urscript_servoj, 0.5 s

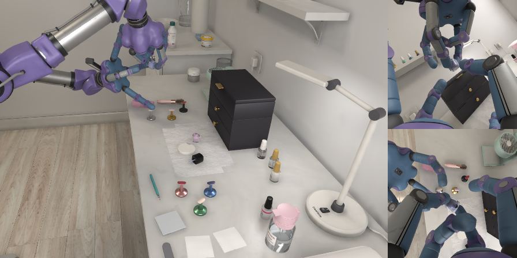R joints 43 -10 75 50 -114 111, 783 -68 252, 39 38 -84, 46 -87 -18, 21, tips 0 -19 178, 55 0 179, -2 21 182, 26 0 113. L joints 31 -7 42 145 -77 -11, 759 -26 219, 50 -75 43, -84 -54 5, 44, tips 0 32 179, 143 0 160, 0 -31 179, -146 0 157. Camera 387 -989 608, 45 72 -53, 86 -50 6
servoj([0.7590, -0.1739, 1.3114, 0.8814, -1.9831, 1.9439]) # right
rq_move(228) # right
set_thumb([0.000, -0.019, 0.178]) # right
set_index([0.055, 0.000, 0.179]) # right
set_middle([-0.002, 0.021, 0.182]) # right
set_ring([0.026, 0.000, 0.113]) # right
servoj([0.5348, -0.1211, 0.7282, 2.5324, -1.3460, -0.1843]) # left
rq_move(198) # left
set_thumb([0.000, 0.032, 0.179]) # left
set_index([0.143, 0.000, 0.160]) # left
set_middle([0.000, -0.031, 0.179]) # left
set_ring([-0.146, 0.000, 0.157]) # left

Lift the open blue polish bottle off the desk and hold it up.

servoj([0.7768, -0.1812, 1.2906, 0.8775, -2.0093, 1.9534]) # right
rq_move(247) # right
set_thumb([0.000, -0.011, 0.174]) # right
set_middle([-0.002, 0.008, 0.175]) # right
servoj([0.5999, -0.1526, 0.6543, 2.5220, -1.3214, -0.2198]) # left
rq_move(197) # left
set_index([0.147, 0.000, 0.157]) # left
set_middle([0.000, -0.032, 0.179]) # left
set_ring([-0.147, 0.000, 0.157]) # left
